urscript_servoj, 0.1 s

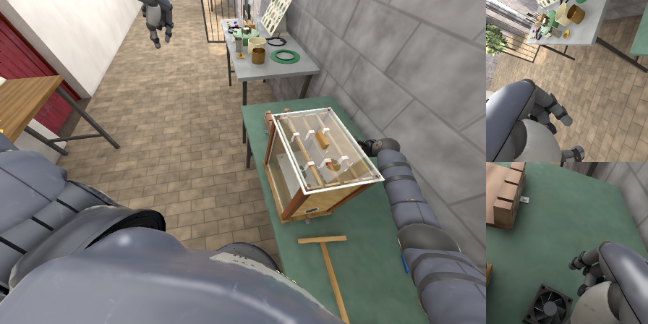R joints 45 22 -32 52 54 -51 -3, 700 -222 801, -5 26 -97, 98 18 0, 63, tips 15 -7 125, 15 100 126, 6 44 75, -10 40 66, -22 39 60. L joints -16 128 23 97 95 -59 23, 549 440 1224, 0 32 -95, -100 0 0, 16, tips 15 -25 124, 16 -68 126, 6 -43 74, -10 -40 66, -21 -39 59. Torso joints 720. Base. Head 21 56. Camera 116 25 1419, 52 20 -83, 36 -93 0
servoj([0.7913, 0.3873, -0.5608, 0.9013, 0.9427, -0.8951, -0.0507]) # right
rq_move(87) # right
set_thumb([0.015, -0.007, 0.125]) # right
set_index([0.015, 0.100, 0.126]) # right
set_middle([0.006, 0.044, 0.075]) # right
set_ring([-0.010, 0.040, 0.066]) # right
set_little([-0.022, 0.039, 0.060]) # right
servoj([-0.2827, 2.2294, 0.3929, 1.6996, 1.6613, -1.0262, 0.3950]) # left
rq_move(213) # left
set_thumb([0.015, -0.025, 0.124]) # left
set_index([0.016, -0.068, 0.126]) # left
set_middle([0.006, -0.043, 0.074]) # left
set_ring([-0.010, -0.040, 0.066]) # left
set_little([-0.021, -0.039, 0.059]) # left
set_torso([0.720])
set_base([0.000, 0.000, 0.0000])
set_head([0.3650, 0.9845])

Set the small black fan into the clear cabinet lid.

servoj([0.7791, 0.3692, -0.5616, 0.8714, 0.9148, -0.8532, -0.0246]) # right
rq_move(88) # right
set_thumb([0.015, -0.006, 0.125]) # right
set_middle([0.006, 0.043, 0.074]) # right
set_little([-0.021, 0.039, 0.060]) # right
set_index([0.015, -0.068, 0.126]) # left
set_middle([0.006, -0.043, 0.073]) # left
set_little([-0.021, -0.039, 0.060]) # left
set_base([0.000, 0.000, -0.0003])
set_head([0.3631, 0.9845])
